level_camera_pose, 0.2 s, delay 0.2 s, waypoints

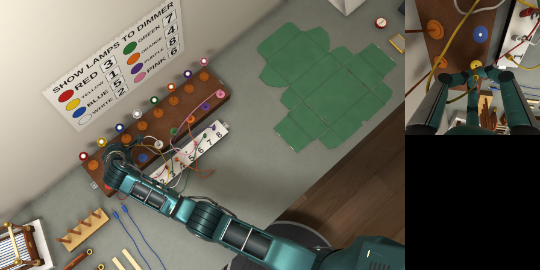R -266 1337 306, -7 100 2, 28 4 -96, 4, tips 0 -6 151, 15 9 152, -6 3 151. Base. Camera 2211, 0 96 30, 100 0 0
R434834326493600502528504404004t500500500i500500500m500500500 B500500500

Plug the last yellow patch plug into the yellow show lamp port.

R435833330492600502527504404018t500520487i473484481m526485478
